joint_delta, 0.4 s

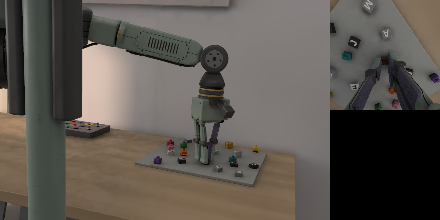R joints -26 101 98 107 82 79 55, 662 -215 754, 0 0 -100, -72 69 0, 14. Torso joints 582. Base. Camera -241 -390 1027, 94 30 -18, 32 -95 6

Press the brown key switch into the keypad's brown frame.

R496511486501486510503486 B500500500
